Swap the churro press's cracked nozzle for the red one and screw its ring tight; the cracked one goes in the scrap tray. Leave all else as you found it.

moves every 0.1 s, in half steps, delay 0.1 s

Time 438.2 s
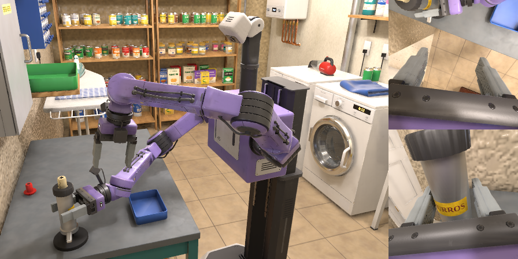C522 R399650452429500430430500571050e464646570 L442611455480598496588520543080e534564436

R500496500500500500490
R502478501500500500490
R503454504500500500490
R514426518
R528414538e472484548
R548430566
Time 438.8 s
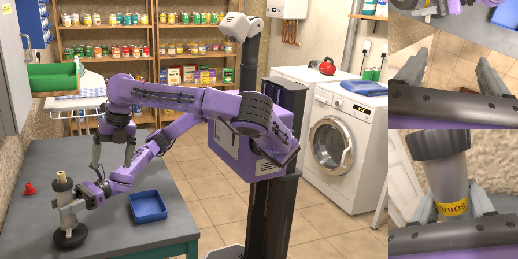C522 R400643454428501430430500572050e460643575 L442611454480598496588520543080e534564436

R560454586497502501500
R567480595
R566492593497504501500
R559498585
R551500572
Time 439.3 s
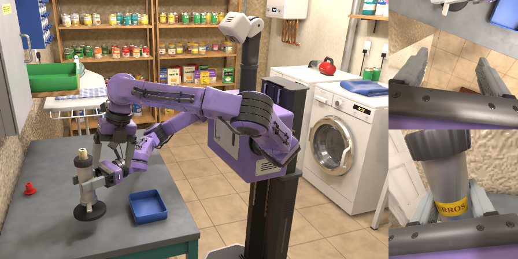C522 R413635473428500431431500572050e458646596 L442611455480598496588520543080e534564436

R540502555
R529504541
R517502524
hold
hold
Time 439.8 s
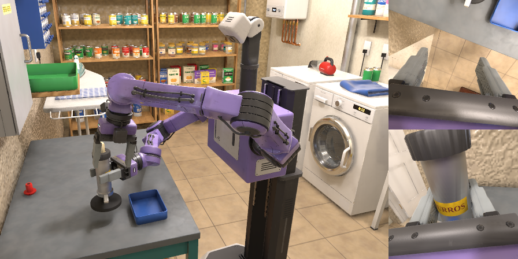C522 R421636483427500431431500573050e459647604 L442611455480598496588520543080e534564436

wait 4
R502496501
hold
hold
R502518501e509512500
R502540501e517524502
R502560501
R502560501 L500500504
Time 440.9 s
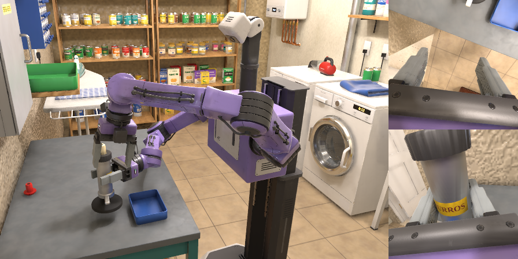C522 R421641483427500431431500573050e462650604 L442611455480598496588520543080e534564436

R502550501 L491504522500506496500
R502538501 L480510546500516491500
R502520501503500499500 L465516574500526487500
R499508502 L457520592499530484500
L452522601499534484500
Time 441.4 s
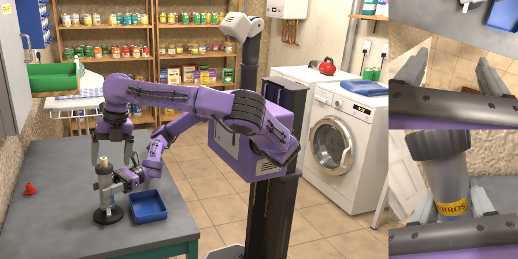C522 R421650483427500431431500573050e464653605 L438613463486599498593514534080e525564443

L452522601502534483500
L457520592501532485500
L463518580502526487500
L470514561500520491500
L478510545501516494500
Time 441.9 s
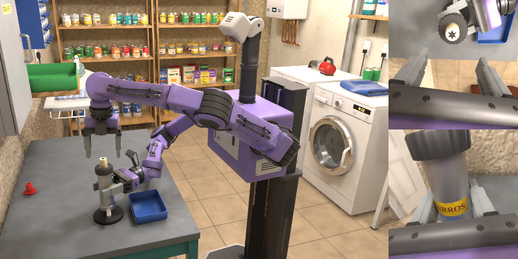C522 R421650483427501431431500573050e464653605 L428617484498600500599502511080e509570462

L488506525
hold
hold
hold
hold
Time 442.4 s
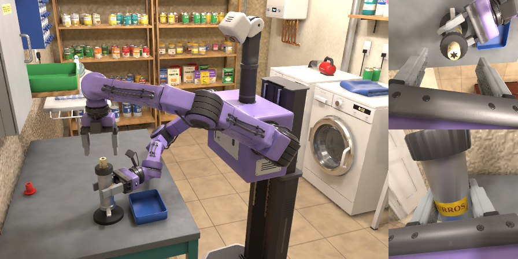C522 R421650483427501431431500573050e464653605 L426618488500600500600500505080e507572466

hold
R499500502
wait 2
L502526501
L502554501
L502580501
L500584500
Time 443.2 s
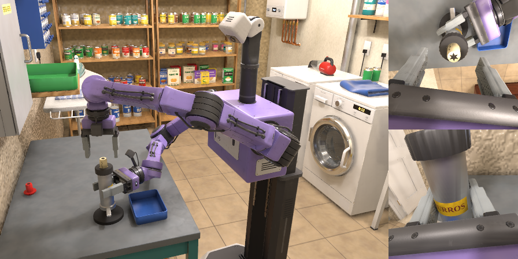C522 R421650483427500431431500573050e464653605 L427624488500600500600500505080e507574463

L502574501
L502556501
L502532501
L500514500
hold
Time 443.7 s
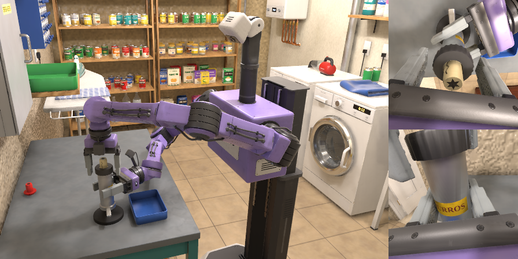C522 R421650483427500431431500573050e464653605 L427637488500600500600500505080e506578460

hold
hold
L500500500500500500460
L500500500500500500460
L500500500500500500460
L500500500500500500490
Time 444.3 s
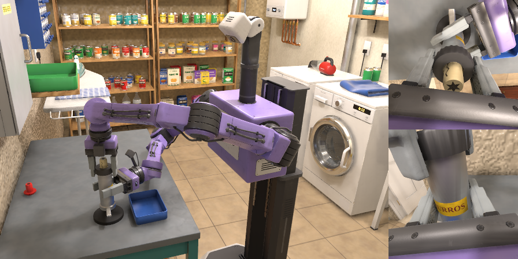C522 R421650483427501431431500573050e464653605 L427638488500600500600500505057e506578460

L500500500500476500490
L500498500500432500490e501492507
L500498500500390500500
L500498500500370500500
L500498500500366500500
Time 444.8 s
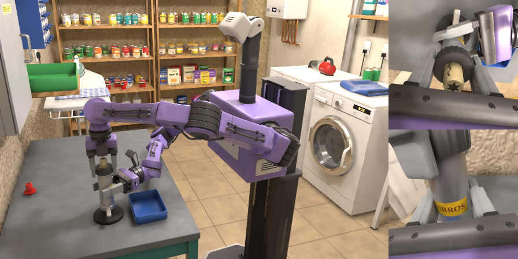C522 R421650483428501431431500572050e464653605 L427638488500600500588500547056e506577461

L500498500500366500500
L500498500500366500500
L500498500500366500500
L500498500500366500500
L500498500500366500500
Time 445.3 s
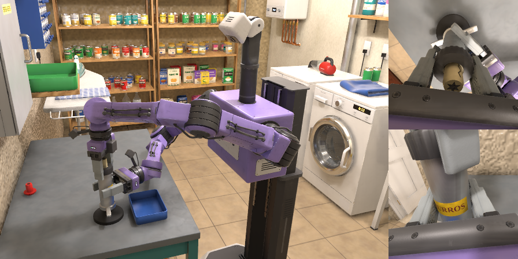C522 R421650483427501431431500573050e464653605 L427637488500600500505500600056e506577461

L500498500500366500500
L501498498500366500500e501490507
L501498498500366500500
L501498498500364500500
L500498500500364500500
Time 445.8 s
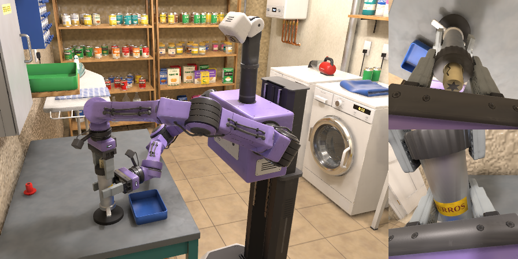C522 R421650483427501431431500573050e464653605 L427637488500600500416500555056e506575462

L501498498500366500500
L501498498500366500500
L501498498500366500500
L501498498500366500500e502490510
L501498498500366500500
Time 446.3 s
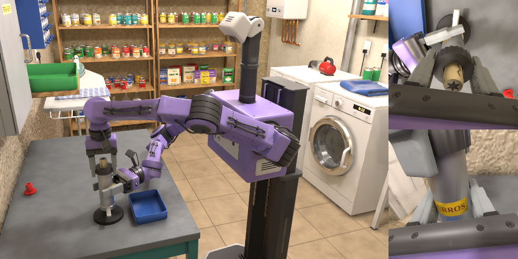C522 R421650483427501431431500573050e464653605 L427637488500600500410500456056e506574463

L501498498500366500500
L501498498500366500500
L501498498500390500500
L501500498500434500500
hold
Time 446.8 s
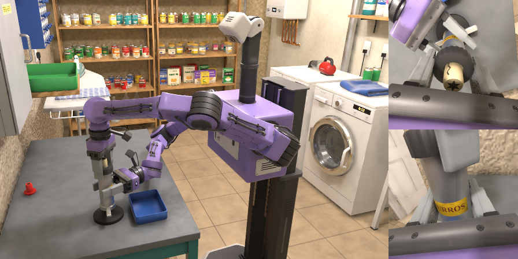C522 R421650483427501431431500573050e464653605 L427637488500600500485500401056e507573465

hold
hold
L501500498500500500512
hold
hold
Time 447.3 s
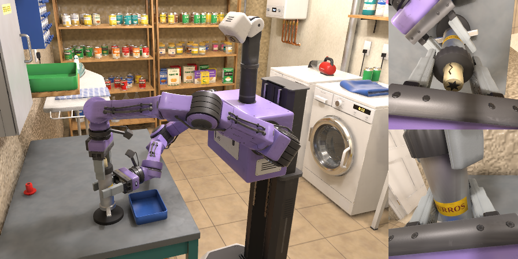C522 R421650483427501431431500573050e464653605 L427637488500600500491500400068e507573465

hold
L499500502500508500500
L499498502500546500500
L499500502500590500500
L500500500500622500500
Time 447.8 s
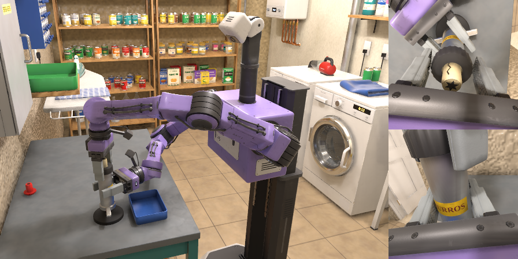C522 R421650483427501431431500573050e464653605 L427637488500600500476500403068e507573465

L500500500499632502500
L500498500499634502500
L502500501500634500500
L502500501498634499500
L500500500498634499500
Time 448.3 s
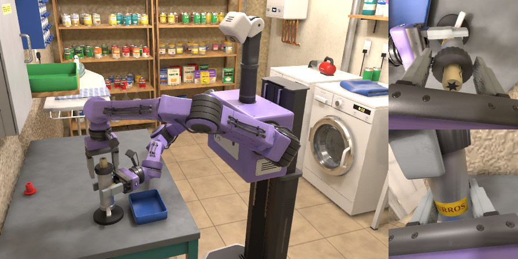C522 R421650483427501431431500573050e464653605 L427637488500600500405500469068e506575463

L499500502500634500500e500500500
L499500502500634500500
L500500500500634500500
L500500500500634500500
L500500500500634500500
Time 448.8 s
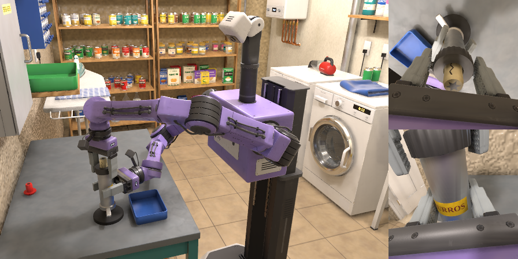C522 R421650483427501431431500573050e464652605 L427637488500600500425500566068e506575462

L500498500500634500500
L499498502500634500500
L500500500500634500500
L499500502500634500500
L500500500500634500500
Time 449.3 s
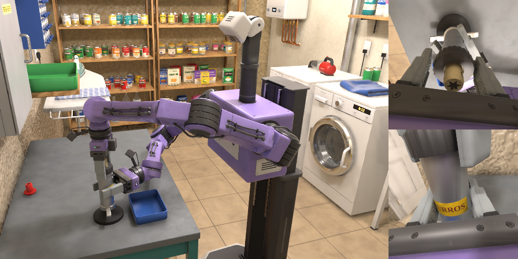C522 R421650483427501431431500573050e464652605 L427637488500600500519500598068e506577461

L502500501500634500500
L500500500500632500500
L501500503500632500500
L499498502500634500500
L500500500500634500500
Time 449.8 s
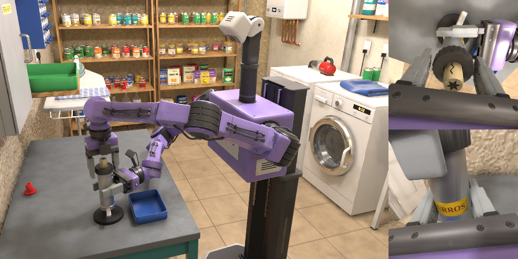C522 R421650483427501431431500573050e464652605 L427637488500600500594500534068e506577460

L500500500501626498500
L500500500501588498500
L500500500500544500500
hold
hold
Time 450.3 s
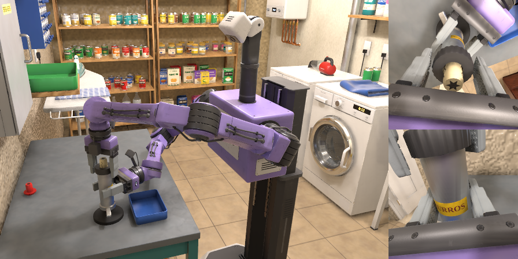C522 R421650483427501431431500573050e464652605 L427637488500600500594500465068e506578459

hold
L499498502500500500460
L499500502500500500460
L500500500500500500460
L502500501500500500490
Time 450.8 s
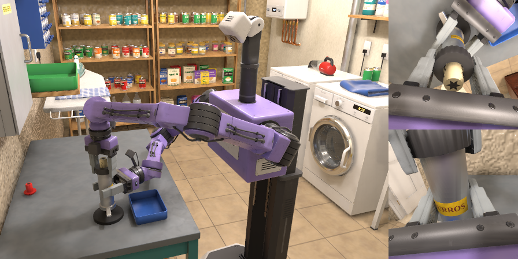C522 R421650483427501431431500573050e464652605 L426637488500600500594500465056e505578460

L502500501500492500490
L502500501500454500490e501492507
L500500500500410500500
L502500501500378500500
L502500501500366500500
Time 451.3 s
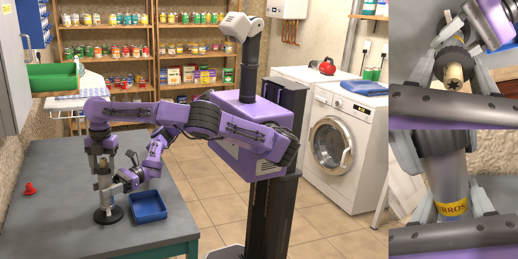C522 R421650483427501431431500573050e464653605 L427637488500600500600500508056e506577461

L500500500500366500500
L500500500500366500500
L500500500500366500500
L500500500500366500500
L500500500500366500500
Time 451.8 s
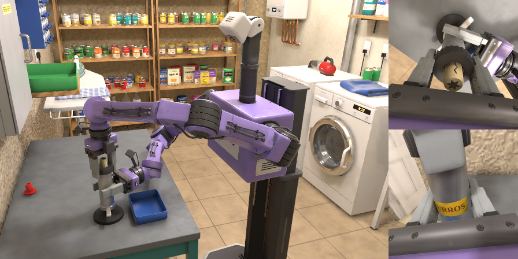C522 R421650483427501431431500573050e464653605 L427637488500600500544500590056e506577461

L500500500500366500500
L500498500500366500500
L500498500500366500500e503490508
L500500500500366500500
L500500500500366500500
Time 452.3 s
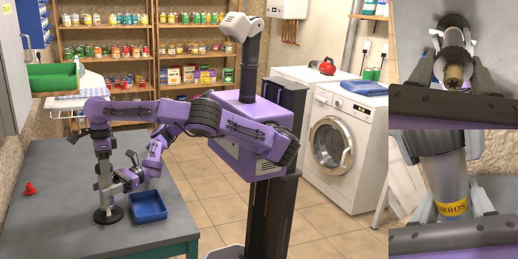C522 R421650483427501431431500573050e464653605 L427637489500600500445500583056e506575462

L501500498500366500500
L501498498500366500500
L501498498500366500500
L501500498500366500500
L501500498500366500500
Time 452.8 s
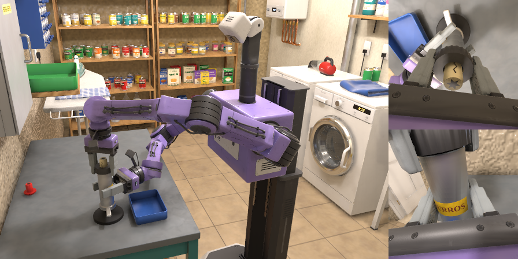C522 R421650483427501431431500573050e464653605 L427636489500600500400500495056e506574463

L501500498500366500500
L501500498500366500500e503488513
L501500498500366500500
L501500498500366500500
L501500498500374500500
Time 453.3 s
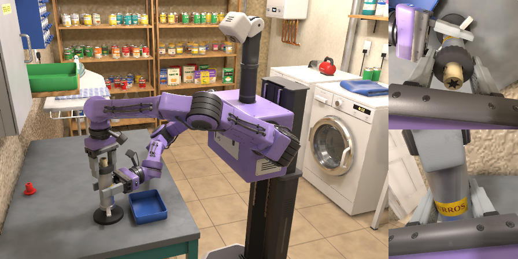C522 R421650483427500431431500573050e464653605 L427636489500600500453500412056e507573465

L501500498500412500500
hold
hold
hold
hold
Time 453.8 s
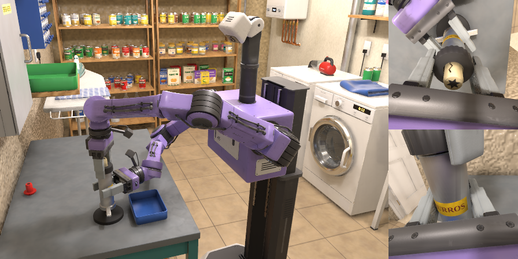C522 R421650483427500431431500573050e464653605 L426636488500600500490500400056e507572465

L501500498500500500512
hold
hold
hold
L501500503500526500500
L501500503500570500500
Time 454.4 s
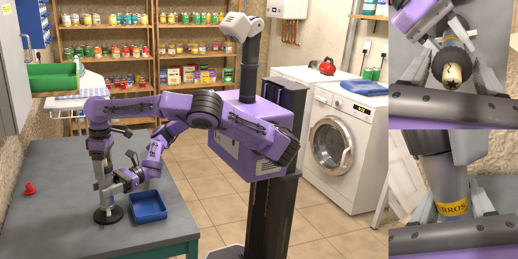C522 R421650483427501431431500573050e464653605 L427636488500600500490500401068e507572465

L500500500500608500500
L500500500500628500500
L500500500500632500500
L500500500500634500500
L500500500498634499500
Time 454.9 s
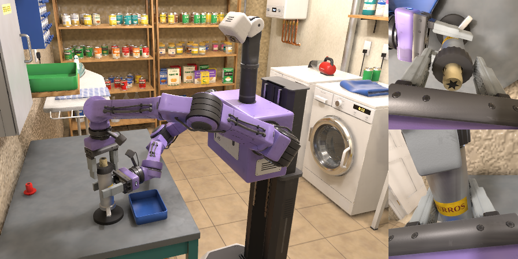C522 R421650483427501431431500573050e464653605 L427636488500600501419500442068e507574463

L500498500499634502500
L499500502500634500500
L500500500500634500500
L500500500500634500500
L500500500500634500500
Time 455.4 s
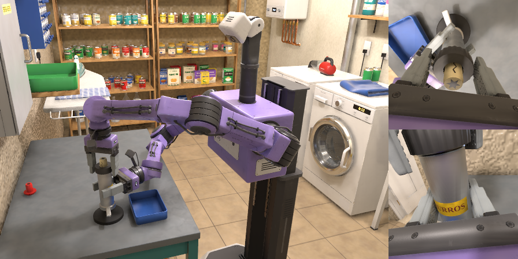C522 R421650483427501431431500573050e464653605 L427636488500600500409500540068e506576462

L500500500500634500500
L500500500500634500500e502498501
L500500500500634500500
L500498500500634500500
L500500500500632500500
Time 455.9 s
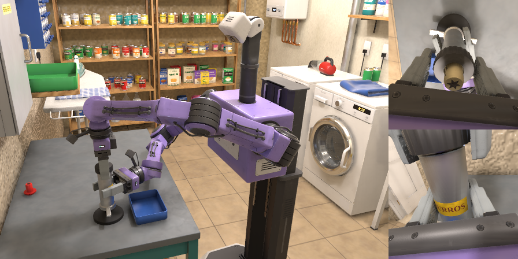C522 R421650483427501431431500573050e464653605 L427636488500600500488500599068e506576462

L500500500502632501500
L502500501500634500500
L502500501500634500500
L502500501500634500500
L500500500500634500500
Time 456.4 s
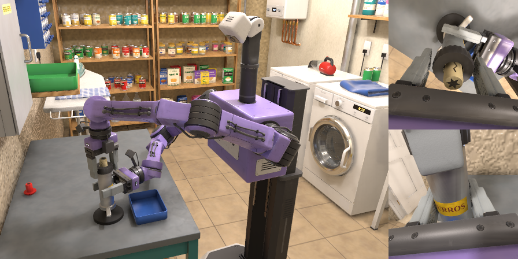C522 R421650483427501431431500573050e464653605 L427636488500600500579500561068e506577460

L499498502500634500500
L500498500500634500500
L500500500500608500500
L500500500500564500500
hold
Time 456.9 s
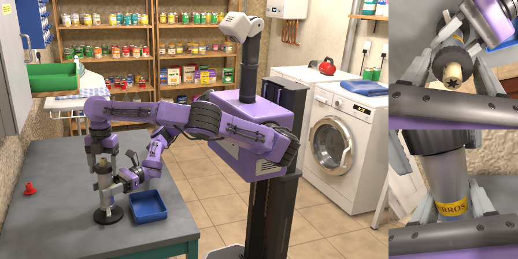C522 R421650483427501431431500573050e464653605 L427636488500600500595500470068e506578460

hold
L500500500500500500500
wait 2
L500500500500500500460
L500500500500500500460
L500500500500500500460
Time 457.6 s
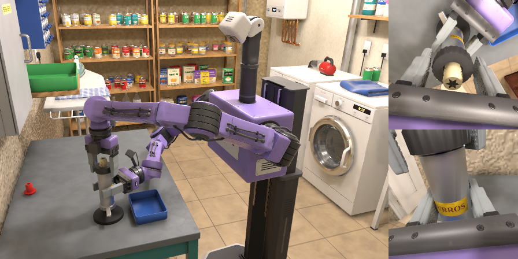C522 R421650483427501431431500573050e464653605 L427636488500600500594500465056e506578460

L500500500500500500490
L502500501500476500490
L502500501500432500490
L502500501500390500500e502494505
L500500500500370500500
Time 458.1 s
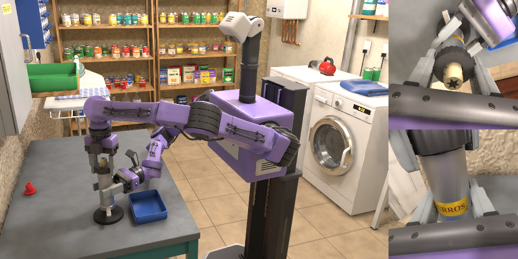C522 R421650483427501431431500573050e464653605 L427636489500600500600500498056e506577460

L500500500500366500500
L500500500500366500500
L500500500500366500500
L500500500500366500500
L500500500500366500500
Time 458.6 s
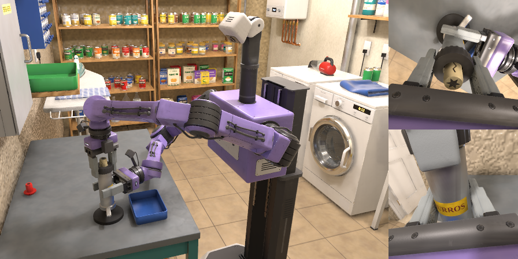C522 R421650483427501431431500573050e464653605 L427636489500600500553500585056e506577461

L500500500500366500500e504490506
L500500500500366500500
L500500500500366500500
L500500500500366500500
L500500500500366500500
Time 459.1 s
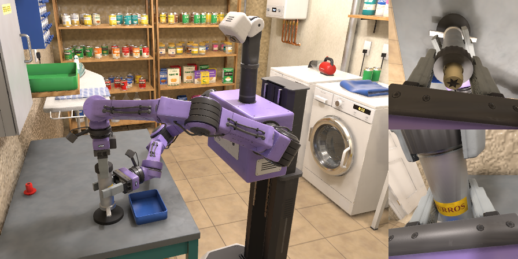C522 R421650483427501431431500573050e464653605 L427636489500600500454500589056e506575462

L500500500500366500500
L500500500500366500500
L500500500500366500500
L500500500500366500500
L500500500500366500500
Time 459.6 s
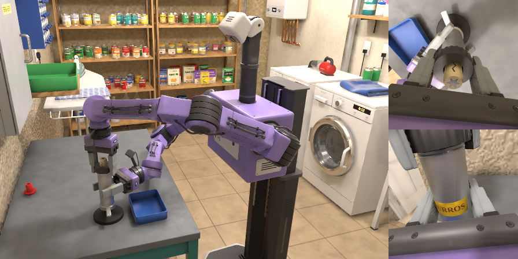C522 R421650483427501431431500573050e464653605 L427636489500600500400500506056e506575463

L500500500500366500500
L500500500500366500500e505488509
L500500500500366500500
L500500500500366500500
L500500500500366500500
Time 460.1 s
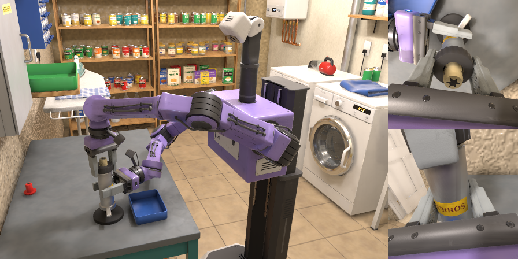C522 R421650483427501431431500573050e464653605 L427636489500600500444500417056e507573465

L500500500500392500500
L501500498500436500500
hold
hold
hold
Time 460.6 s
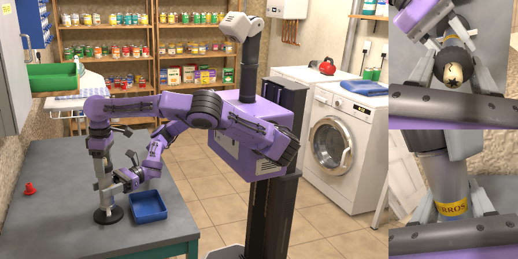C522 R421650483427501431431500573050e464653605 L427636489500600500490500401056e507572465

L500500500500500500512
hold
L502500501500508500500
L502500501498546499500
L500500500500590500500
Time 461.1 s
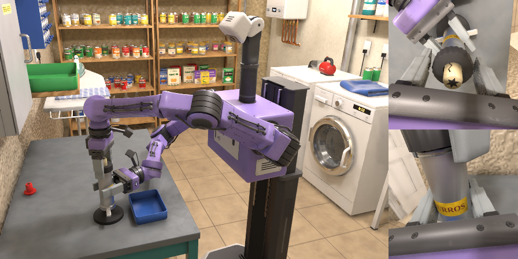C522 R421650483427501431431500573050e464652605 L427636489500600500482500402068e507572465

L500500500500622500500
L500500500500632500500
L500500500500634500500
L500500500500634500500
L499500502500634500500
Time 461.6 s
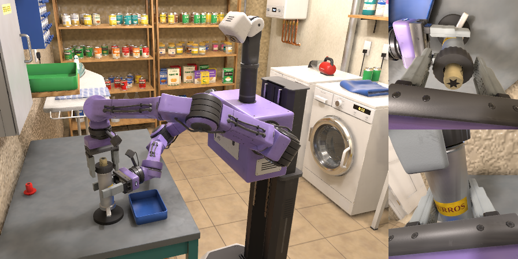C522 R421650483427501431431500573050e464652605 L427636488500600500408500460068e506574463

L500500500499632502500
L500500500500632500500
L500500500500634500500
L500500500500634500500
L499498502499634502500e500500500
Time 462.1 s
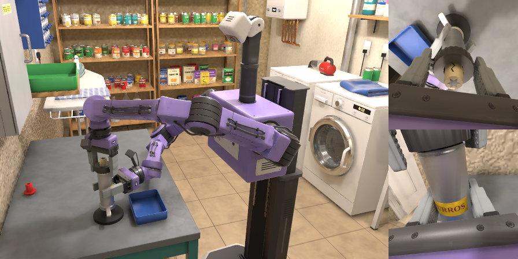C522 R421650483427501431431500573050e464652605 L427636489500600500419500558068e506576462

L500498500500634500500
L500500500500634500500
L500500500500634500500
L500500500500632500500
L500500500500634500500
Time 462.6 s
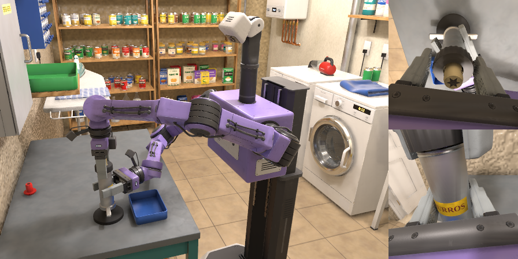C522 R421650483427501431431500573050e464653605 L427636489500600500509500600068e506576461

L500500500500634500500
L500500500500634500500
L500500500500634500500
L499500502500634500500
L500500500500634500500
